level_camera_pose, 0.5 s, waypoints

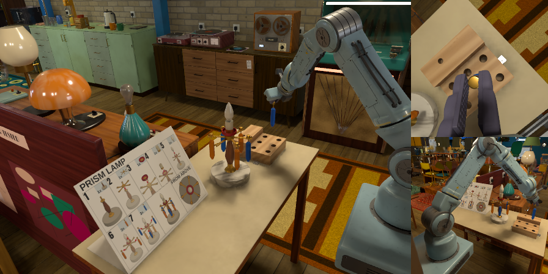R 275 509 1260, -26 76 59, 91 0 41, 12. Camera 760, -3 47 88, 100 6 0
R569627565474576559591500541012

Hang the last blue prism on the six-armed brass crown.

R536617557468576556587500550000
